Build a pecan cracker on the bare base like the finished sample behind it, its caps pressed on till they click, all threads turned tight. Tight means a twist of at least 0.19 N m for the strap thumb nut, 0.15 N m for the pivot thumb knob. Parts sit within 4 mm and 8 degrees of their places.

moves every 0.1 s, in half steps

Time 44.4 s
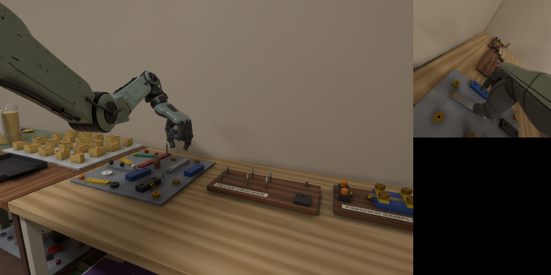C515 R473570479500600500590500456022t520528649i520585650m508552590r487549580e428526405

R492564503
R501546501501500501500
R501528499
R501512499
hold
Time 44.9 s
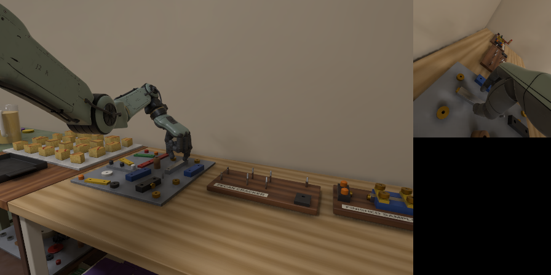C515 R473579479500600500590500456022t520528649i520585650m508552590r487549580e428527404

R500500500
hold
hold
R500490500t500501500i500499500
R497482500
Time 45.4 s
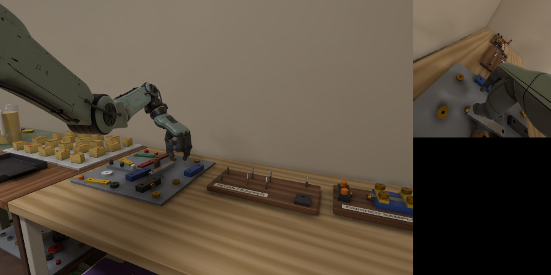C515 R473578479500600500590500456022t520528649i520584650m508552590r487549580e428527404

R490472502
R483464503
R476466505
R472474504
R475486504500498500500
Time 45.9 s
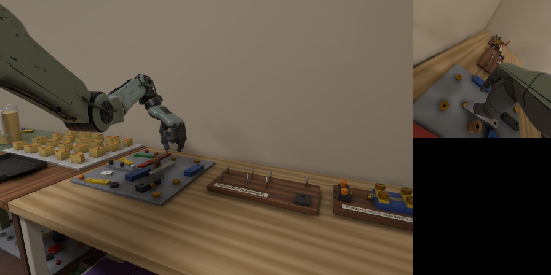C515 R467570480500600500590500456021t520528649i520584650m508552590r487549580e425526405

R482498502
R492508500
R497510500
R500510500
R500508500
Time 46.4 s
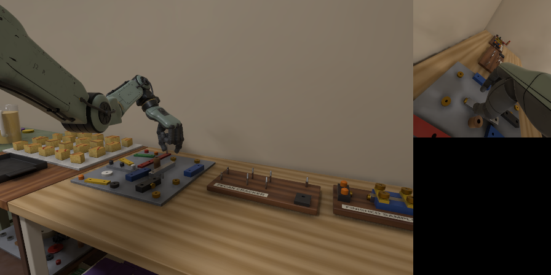C515 R465572480500600500590500456021t520528649i520584650m508552590r487549580e424527405

hold
hold
hold
R500510500500502500500
R499522501
R500534503500502500500
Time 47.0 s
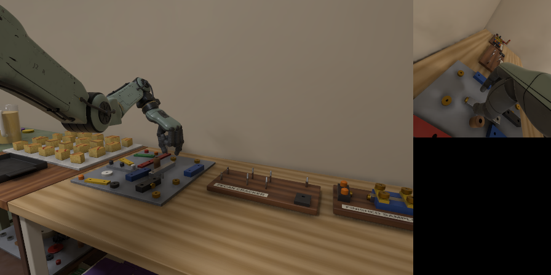C515 R465575481500600500590500456021t520528649i520584650m508552590r487549580e424527405

R500542503
R501542501
R500540500
R500530500
R500520500
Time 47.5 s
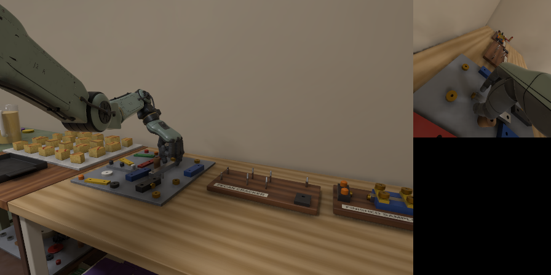C515 R465585481500600500589500455021t520528649i520584650m508552590r487549580e424526406

hold
hold
hold
R500502500
R500506500
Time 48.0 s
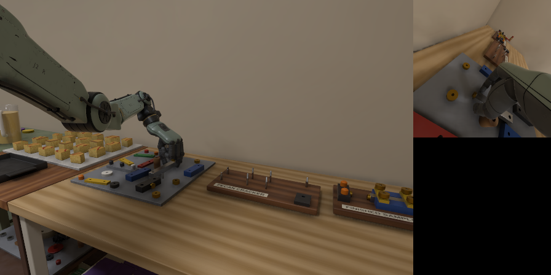C515 R465587481500600500589500455021t520528649i520584650m508552590r487549580e424526406

R500510500
R499512499
R500500500500500500500
Ri500501500
hold
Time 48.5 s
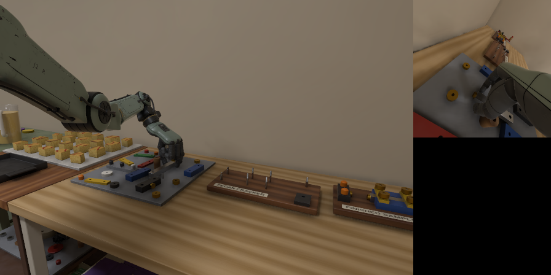C515 R465587481501600500589500455021t520528649i520584650m508552590r487549580e424526406

hold
hold
Ri499500500
hold
R499500499
R499496499499500501500
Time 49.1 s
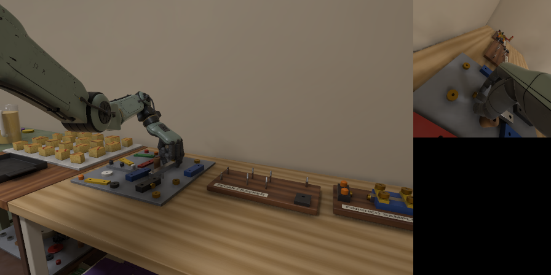C515 R465587481500600500589500455021t520528649i520584650m508552590r487549580e424527405

R499494501
R499492501
R500492500
hold
R500496500
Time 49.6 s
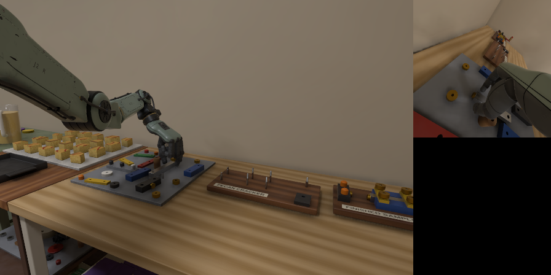C515 R465585481500600500589500455021t520528649i520584650m508552590r487549580e424526406

hold
hold
hold
Rt500503500i501496500
Rt500505500i501495500
hold
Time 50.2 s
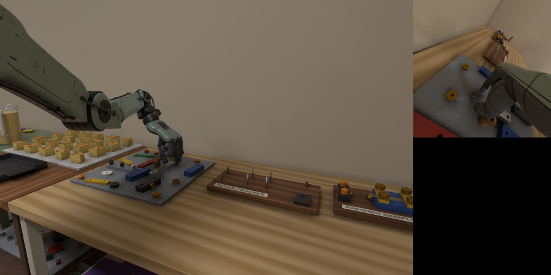C515 R465585481500600500589500455017t520531649i520581650m508552589r487549580e424526406

Rt499504500i500495500
Rt499504500i500496500
Rt500504500i500495500
Rt500504500i500495500
Rt500504500i500495500
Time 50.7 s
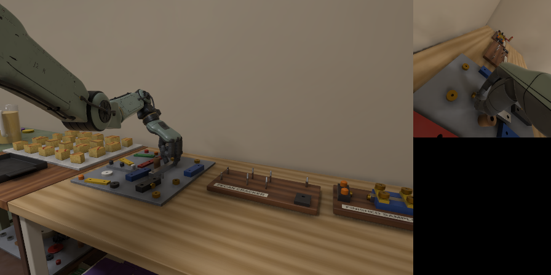C515 R465585481500600500589500455008t519537649i521575650m508552590r487549580e424526406

Rt501504499i501496499r500500499
Rt501511496i502489496m500500497r500500497
Rt502519494i503482494m500499496r500500496
Rt502519494i503482494m500500496r500500496
Rt502520494i503481493m500500496r500500497
Rm500500496r500500497
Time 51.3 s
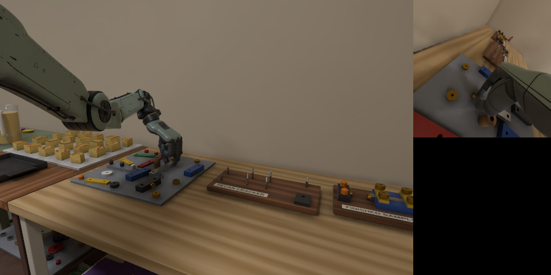C515 R465585481500600500589500455006t519538648i521573650m508552585r487549575e424526406

Rm500500496r500500497
Rm500500496r500501497
Rm500500496r500501497
R500498500
R500494500m500501497r500501497
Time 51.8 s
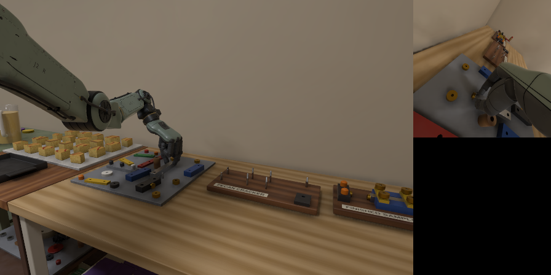C515 R465585481500600500589500455005t519538648i521573650m508552578r487550570e424526406

R503494500
R507496501500496500500
R514496502500490500500t504520494m500501499r499501499
R521496506500486500500
R529498507500482500500
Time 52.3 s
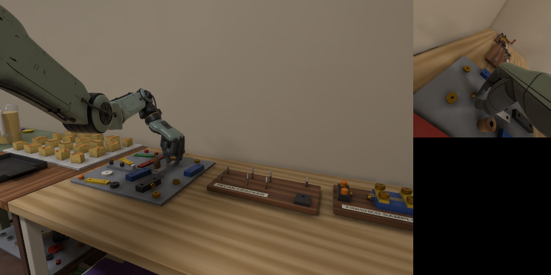C515 R467584482499600499592500461006t520538648i521573650m508554576r486551568e425527405

R531496510501478499500
R530496509501478499500
R527502506500482500500t500511496i502489496
R524504506500486500500t500512496
R517504505500490500500t500514495i502488496
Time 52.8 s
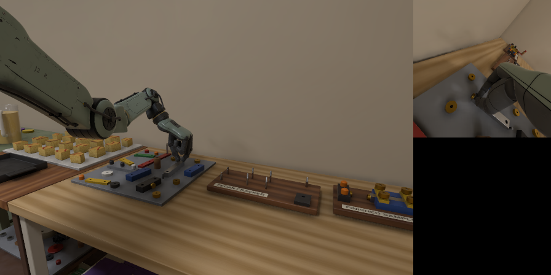C515 R475583484499600500598500478000t521544647i522566648m508554576r486551567e428530402

R509506503500494500500
R504510501
hold
hold
hold
R501500501
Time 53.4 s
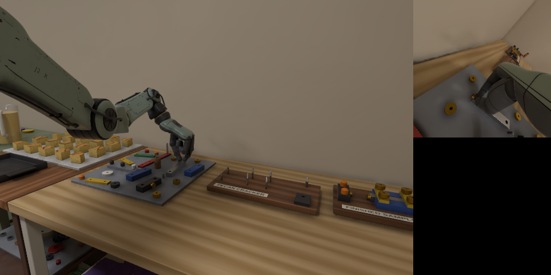C515 R476583484499600500598501480000t521544647i522565648m508554576r486551567e429530402

hold
hold
hold
hold
R500498500
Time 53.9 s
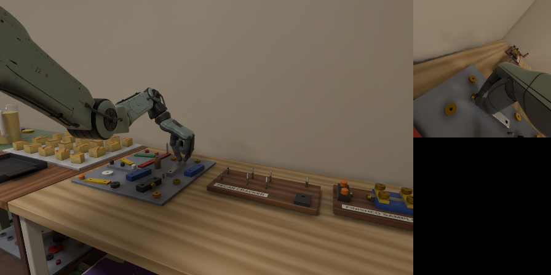C515 R476583485499600500598500480000t521544647i522565648m508554576r486551567e429530402

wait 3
R500500500t500513495
Rt500506498i501496498m500500502r501499503
Rt499495501i499508501m500498509r501497508
Rt499487502i498515502m500500509r500499508
Rt498485502i497515502m500500505r500499507
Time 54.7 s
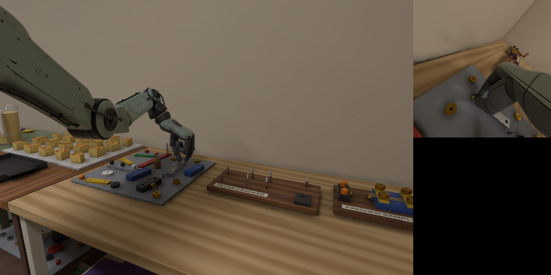C515 R476583485500600500598500480004t520540648i521573649m508553583r487549574e429530402

Rt499489501i499508501m500500503r500499505
Rt500497500m499500503
hold
Rm500500503
hold
hold
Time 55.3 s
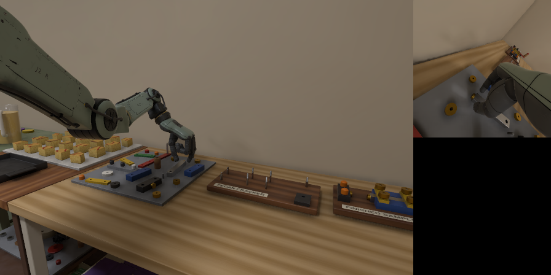C515 R476583485499600500598500480017t520531649i521581650m508553589r487548579e429530402

Rt500499500i499501500
R500498497
R498488496
R497478494
R494478483500504500500
R489484471500506500500
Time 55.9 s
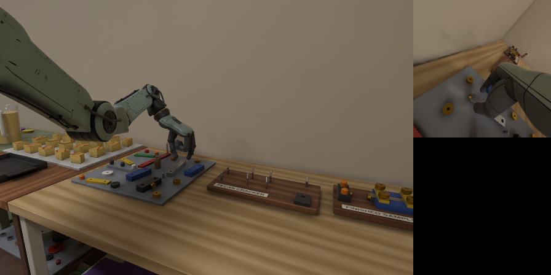C515 R476580483500600500598500479019t519530649i520582650m508553589r487548579e428532401

R484492458500510500500
R483498451500512500500
R484504458500510500500
R489506473497506500500
R495508487497504500500
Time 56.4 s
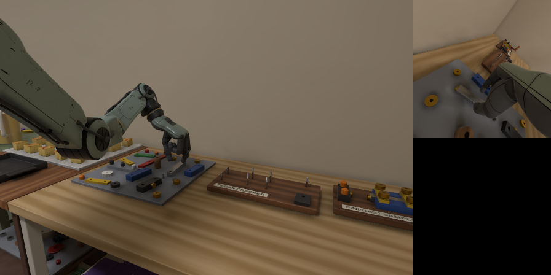C515 R472579472500600500596500471019t519530649i520582650m508553589r487548579e426541394

R498510496
R500510500
R500506500
R500502500
hold
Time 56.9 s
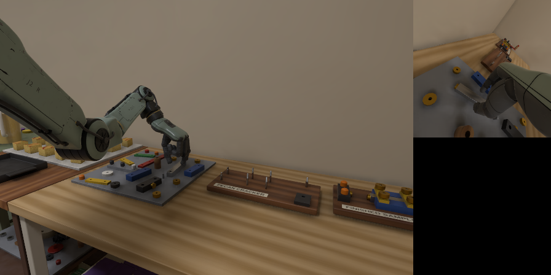C515 R471581472500600500595500470019t519530649i520582650m508553589r487548579e426541394

hold
R501508501
R503516500
R501520499
R500520500
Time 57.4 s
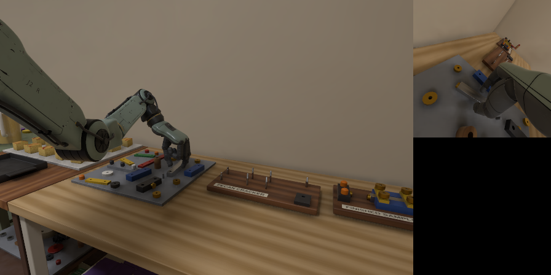C515 R472585472500600500595500470019t519530649i520582650m508553589r487548579e426541393

R500516500
R500510500
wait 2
R500500500
hold
Rt500503500i500498500
Rt500506500i501495500
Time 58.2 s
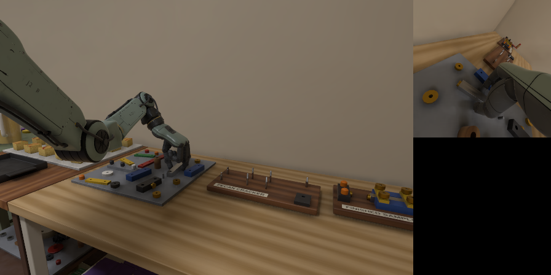C515 R472587472500600500595500470017t520531649i520581650m508553589r487548579e426542393

Ri501494500
Rt500505500i501494500
Rt500504500i500495500
Rt500505500i500499500
Rt500502499i500496499
Rt501508497i502490497m500500498r500501498
Rt501514495i502484495m500500496r500500496
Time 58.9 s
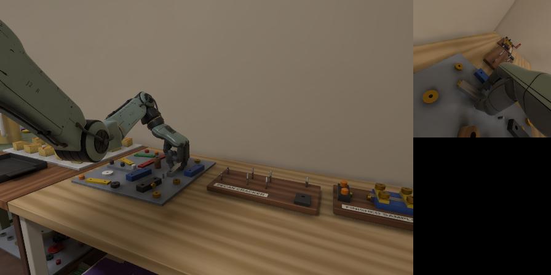C515 R472587472500600500595500470007t520538649i521575650m508553589r487548579e426542393

Rt501516495i503483494
Rm500500496r500500497
Rm500500496r500500497
Ri502485495m500500496r500500497
Rm500500496r500501497
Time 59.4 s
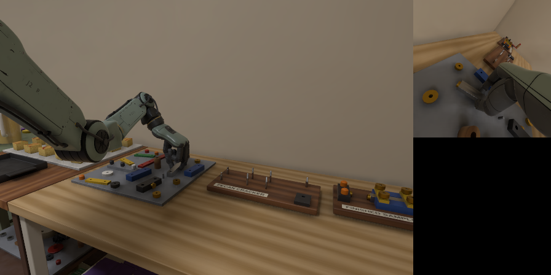C515 R472587472500600500595500470006t520538648i521573650m508553582r487548573e426542393

Rm500500496r500501497
R500496500
R500488500m500500497r500501497
R504476498500498500500
R518456492500490500500
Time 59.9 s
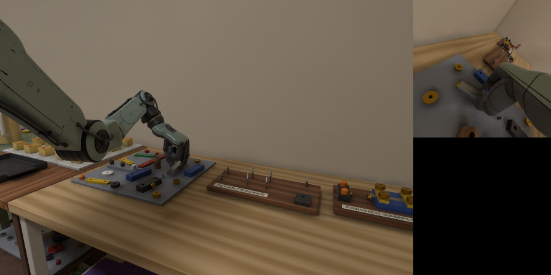C515 R472585472500600499596500470007t519538648i521573650m508553577r487550569e426541393

R532444483500482500500t502516495m500501499r500502499
R556442473500470500500
R576448462500460500500
R588466456500454500500
R593482456501450499500
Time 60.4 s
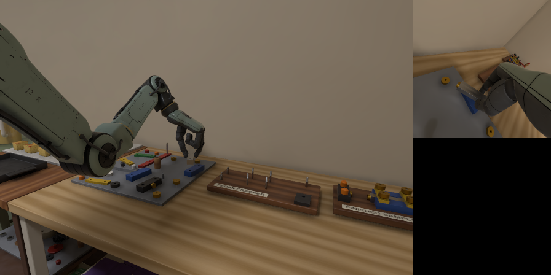C515 R489572464499600499600501502007t519538648i521573650m509554576r486552568e434548384

R595492454501448499500
R595496454500448500500
R595498454500450500500
R595498454501450499500
R595496454503448500500
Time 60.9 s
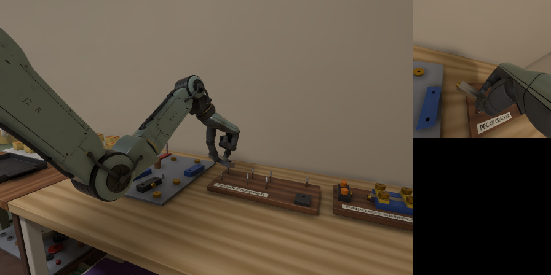C515 R512571452500600499590501545007t519538648i521573650m509554576r486552568e447553370

R593496453501448501500
R593498453500450500500
R592498457501452499500
R578500463503458500500
R561504470500466500500
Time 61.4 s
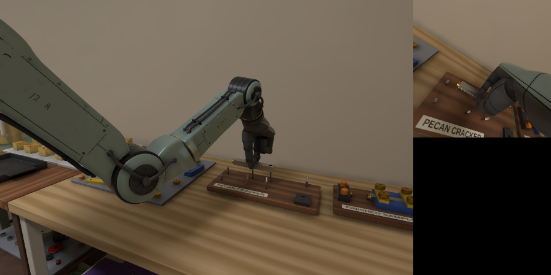C515 R538571440500600499559500581007t519538648i521573650m509554576r486552568e465548362

R538514480500478500500
R517522491501490499500
R504528498
R500528500
R499522499
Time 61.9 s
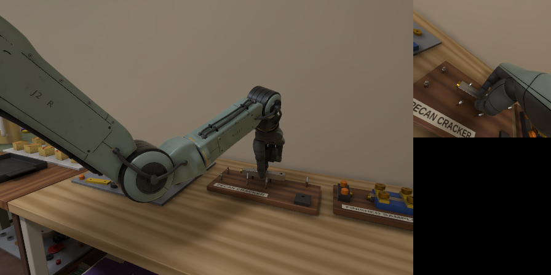C515 R545578436500600500547500588007t519538648i521573650m509554576r486552568e468547360

R499514499500500500500
hold
R499500501
hold
hold
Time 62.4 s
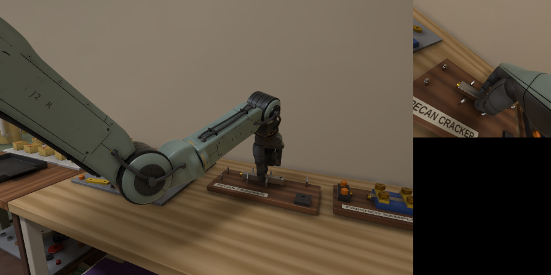C515 R545581436500600500547500588007t519538648i521573650m509554576r486552568e468548360

R500500497501502501500
R501504496
R501508499
R500508500500502500500
R499506499
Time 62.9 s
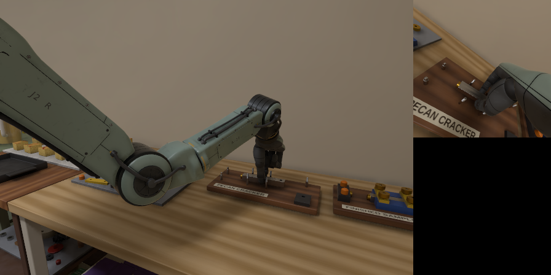C515 R545583436499600500548500588007t519538648i521573650m509554576r486552568e468548359

R499502499
R500498500
hold
hold
hold
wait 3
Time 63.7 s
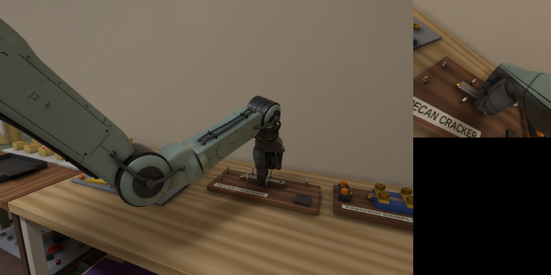C515 R545584436499600500548500588007t519538648i521573650m509554576r486552568e467548359

R499498499t501508498i501492498
Rt501500500i500499500
Rt500499500i500501500
hold
Rt500499500
R500500500i500501500
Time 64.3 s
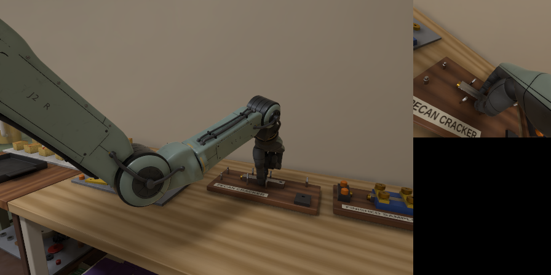C515 R545583436500600500548500588010t519536649i521575650m509554576r486552568e467548359

Rt500496500i499504500
hold
Rm500500502r500499502
Ri500501500m500498505r500497507
Ri500501500m500498509r500497508
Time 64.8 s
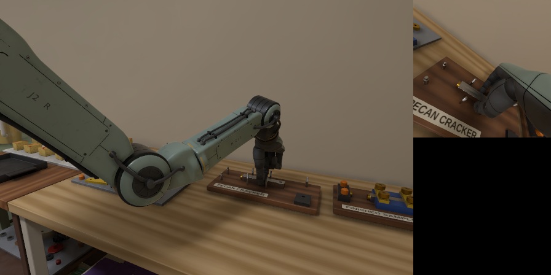C515 R545583436500600500548500588015t519532648i520580650m509553580r487550572e467548359

Rm500499505r500498508
Rm500500503
Rm499500503r500500503
hold
Rm500500503r500500501
Rm500500503
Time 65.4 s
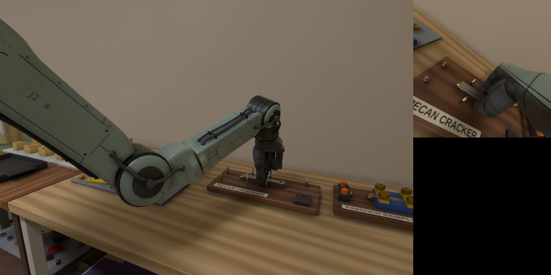C515 R545583436499600500548500588015t519532648i520581650m508552586r487549579e467548359

R500494500t500496500i499503500
R500484500t500493500i499507500m500501502
R500472500t500490500i499509500
R500460500t501490500i500510500
R500454500t501489500i500511500
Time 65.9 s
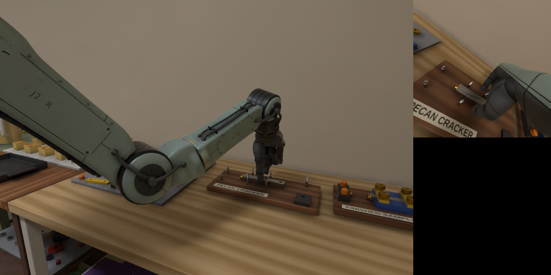C515 R545579436500600500548500588028t519524649i519589650m508553589r487548579e468547360

R497460500t500489500i500511499
R484472499t500489500i500511500
R465486500t500489500i500510500
R438496499t500489500i500510500
R414500499499502501500t500491500i500508500
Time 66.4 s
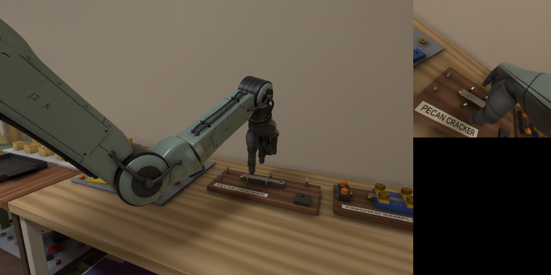C515 R538571436500600500548500588057t520505649i519608650m508553589r487548579e465550360

R400500499
R395500498500502500500
R394502499
R394502499499502501500
R392500498
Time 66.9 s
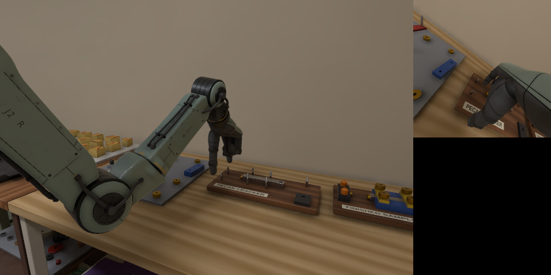C515 R512571435500600501550499587065t519499649i519613650m508553589r487548579e447561355

R392500498499502501500
R394502499
R394502499499502501500
R394500499
R392500498499502501500
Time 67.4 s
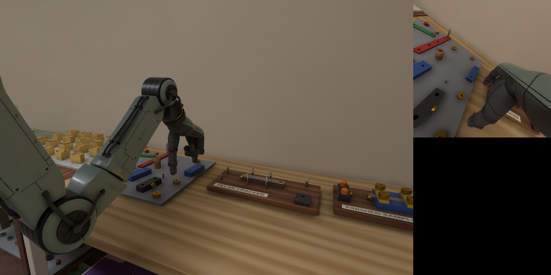C515 R480571435501600500552500585065t520499649i519613650m508553589r487548579e431567350

R395502498
R400506499500502503500
R418512500
R442522501499500501500
R467530500
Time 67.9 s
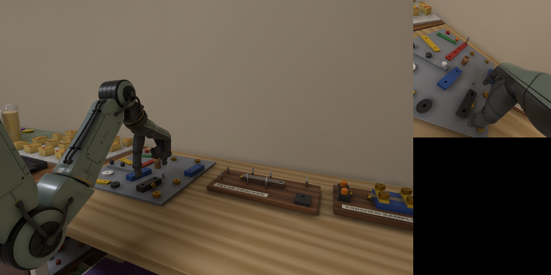C515 R456574435500600500554500584065t520499649i519613650m508553589r487548579e421570344

R487536499
R497530500
R500522500
R500514500
hold
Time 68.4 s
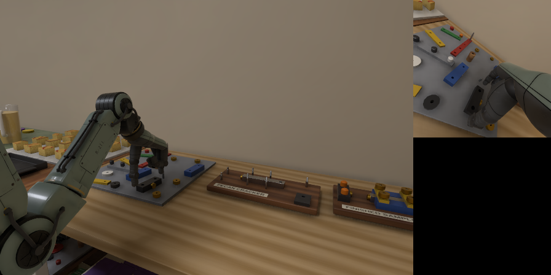C515 R454581435500600500554500584065t520499649i519613650m508553589r487548579e419571339

hold
hold
R500506500
R499514501
R500518503500502500500
R500518500
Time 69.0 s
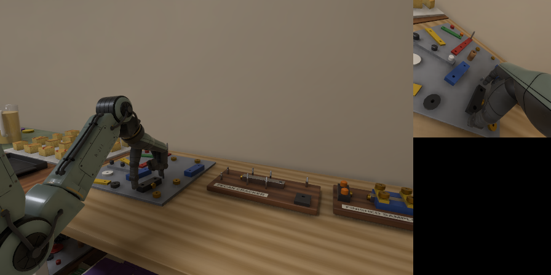C515 R454583435500600500554500584065t520499649i519613650m508553589r487548579e419571338

R500516500
R499510501
R500504500
hold
hold
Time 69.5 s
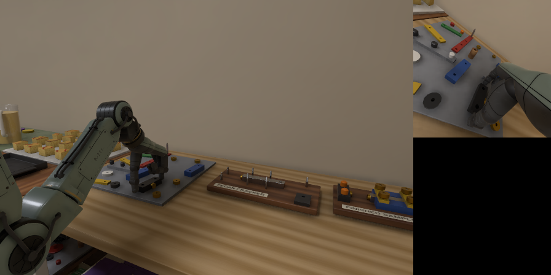C515 R454586435500600500554500584065t520499649i519613650m508553589r487548579e418572337

hold
Rt500504500i500498500
Rt500505500i500496500
Rt500505500i500496500
Rt500505500i500496500
Rt500505500i500496500
Rt500505500i500496500
Rt500501500i500501500
Rt500510500i500491500m500500498r500500499
Rt500520500i501480500m500499496r500500496
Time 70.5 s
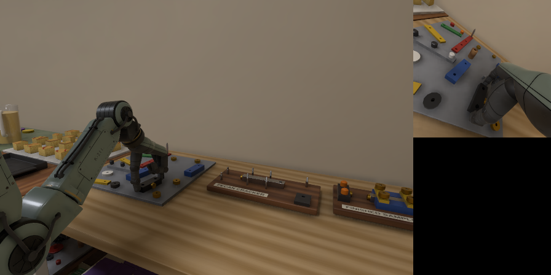C515 R454586435500600500554500584053t520508649i519606650m508553588r487548579e418572337

Rt501527498i502473498
Ri502474499m500500496r500500496
Rt502527497i503473498m500500496r500500497
Rm500500496r500500497
Rm500500496r500501497
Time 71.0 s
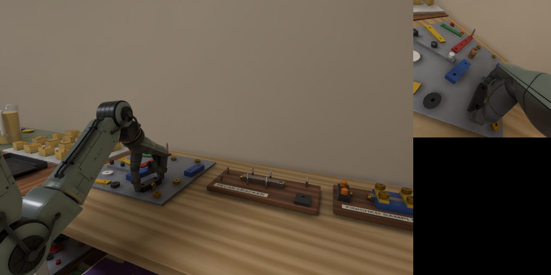C515 R454586435500600500554500584051t520509649i520606650m508552582r487549573e418572337

hold
R500494500m500500496r500501497
R500484500
R510468504m500501497r500501497
R524452506501498499500
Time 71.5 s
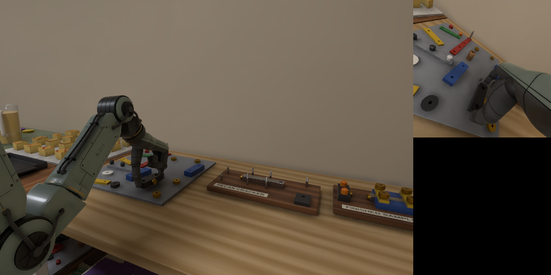C515 R455581436500600500554500584051t520509649i520606650m508553576r487550568e419571339

R547446511
R571448517500496500500m500501499r500501499
R590460521
R598476523500496500500
R601488523500496500500
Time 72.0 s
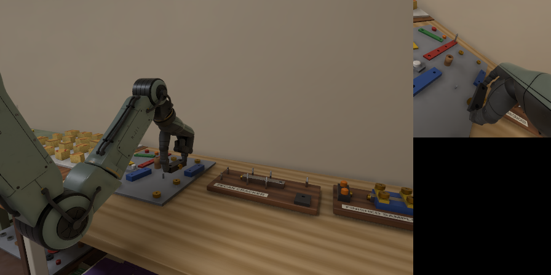C515 R478572441500600500551501586052t520509649i520606650m508554575r487551567e430566352

R600494522500496500500
R600498522501496499500
R601498523501496499500
R598498523501496499500
R594496522501496499500
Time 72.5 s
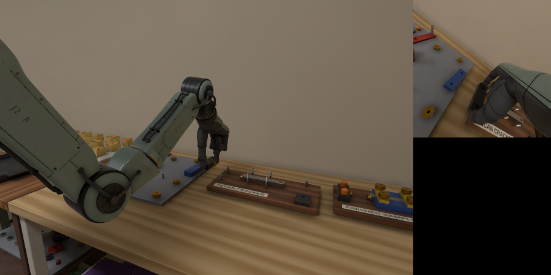C515 R506572447499600499547501588052t520509649i520606650m508554575r487551567e446558361

R577498517501496499500
R551500512
R527502506
R509506503
R500508500
